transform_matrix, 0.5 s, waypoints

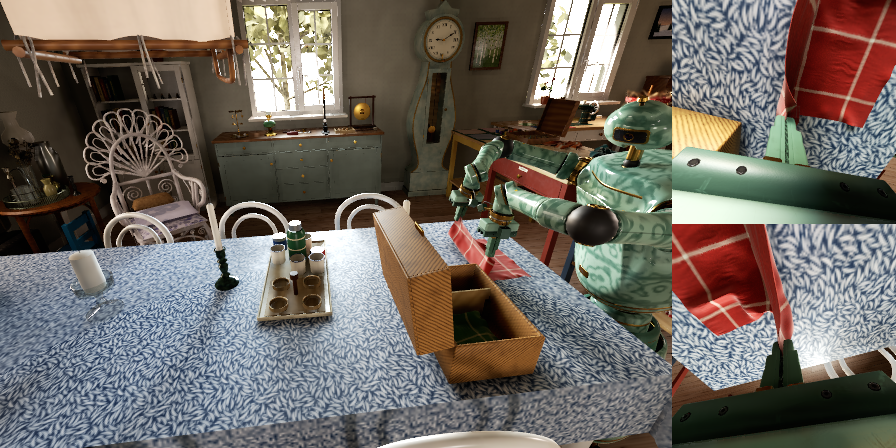R 580 -154 123, 13 -22 -97, 96 27 7, 2. L 514 82 105, 8 1 -100, -96 -26 -8, 1. Base. Camera 857 1073 683, 16 -88 -44, -99 -17 -3
right matrix: -0.242 0.961 0.133 0.580 0.940 0.266 -0.215 -0.154 -0.242 0.073 -0.967 0.123; gripper: 0.002
left matrix: 0.264 -0.961 0.077 0.514 -0.964 -0.264 0.014 0.082 0.007 -0.078 -0.997 0.105; gripper: 0.001
base: 0.000 0.000 0.000

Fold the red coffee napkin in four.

right matrix: -0.222 0.952 0.212 0.538 0.946 0.263 -0.191 -0.166 -0.238 0.158 -0.958 0.111; gripper: 0.000
left matrix: 0.264 -0.952 0.157 0.475 -0.964 -0.262 0.036 0.071 0.006 -0.161 -0.987 0.095; gripper: 0.000
